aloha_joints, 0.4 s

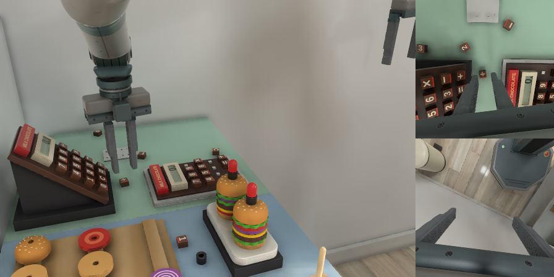R joints 97 -23 144 144 -48 -57 -131, 318 -306 201, 0 0 -100, 0 100 0, 128. L joints 25 69 -58 94 -114 60 16, 444 535 52, 2 -1 -100, -15 -99 1, 29. Torso joints 945. Base. Camera -257 807 460, 74 -52 -43, -58 -81 0
[0.432, 1.206, -1.014, 1.641, -1.990, 1.056, 0.278, 0.23, 1.688, -0.409, 2.512, 2.514, -0.833, -0.998, -2.278, 1.00, 0.945, 0.000, 0.000, 0.000]

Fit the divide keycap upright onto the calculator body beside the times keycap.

[0.443, 1.194, -1.016, 1.616, -1.986, 1.074, 0.265, 0.23, 1.688, -0.409, 2.512, 2.514, -0.833, -0.998, -2.278, 1.00, 0.945, 0.000, 0.000, 0.000]
